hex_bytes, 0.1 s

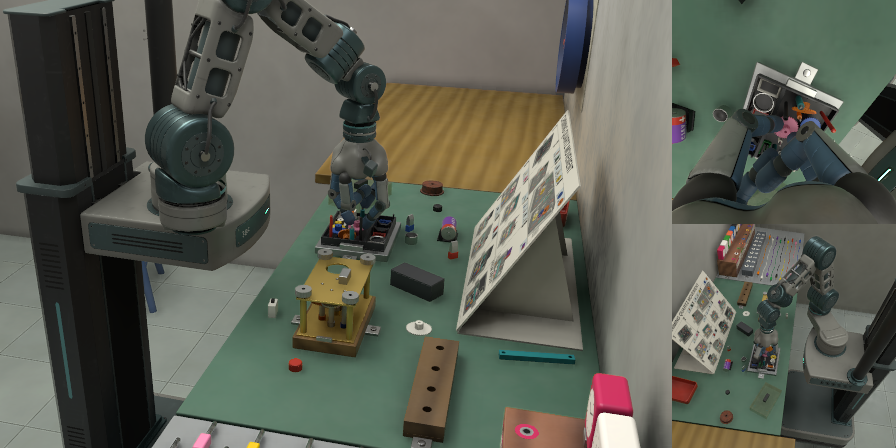R 54 566 1321, 2 100 0, -82 2 58, 14, tips 0 -14 156, -23 0 98, 0 19 157, -21 0 124. Base. Camera 617, 1 40 92, 100 -2 0

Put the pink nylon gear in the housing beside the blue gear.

800800800800800800EF7800800800800800800800800800800800800800800800
